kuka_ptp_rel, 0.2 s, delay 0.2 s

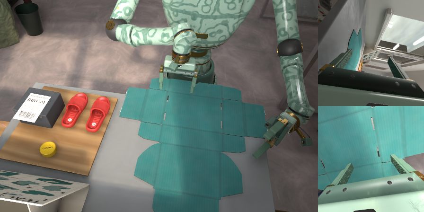R joints 50 23 -64 113 86 -132 119, 422 -76 853, 21 -1 -98, -1 -100 0, 110. L joints 34 22 -15 63 129 -46 7, 664 211 892, 74 -67 -5, 1 -5 100, 104. Torso joints 319. Base. Camera 1115 -77 1557, -64 -6 -77, -14 99 4

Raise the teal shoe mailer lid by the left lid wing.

R: PTP_REL {A1 -1.44, A2 -2.25, A3 -3.01, A4 0.25, A5 -1.95, A6 -0.69, A7 3.54}
L: PTP_REL {A1 0.41, A2 -0.24, A3 0.19, A4 -0.98, A5 0.42, A6 -0.68, A7 -0.28}
